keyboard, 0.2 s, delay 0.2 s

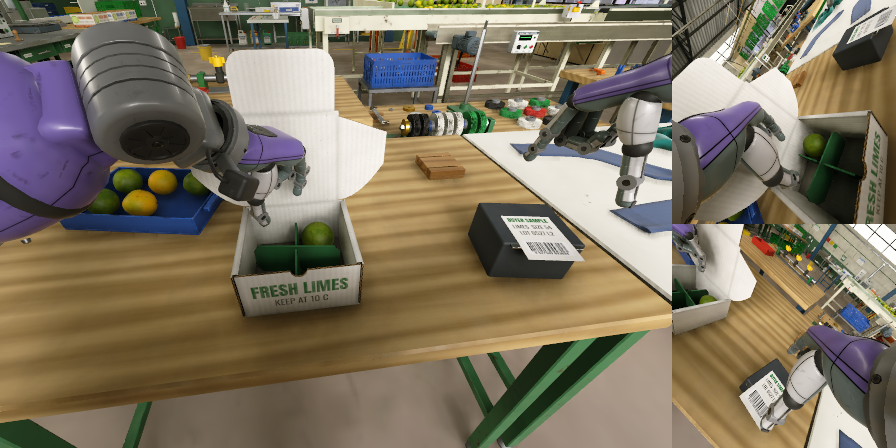R 287 171 320, 0 100 0, -39 0 92, 72, tips 15 -12 123, 15 106 124, 6 43 75, -10 41 66. L -75 229 343, -7 96 27, -57 18 -80, 34, tips 15 -12 124, 15 -80 125, 6 -43 69, -10 -42 60. Base. Head -8 38. Camera 364, 0 62 79, 100 0 0

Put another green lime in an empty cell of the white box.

R> x1 L> a54 r6 s13 i2 middle 0 0 1 ring 0 0 1
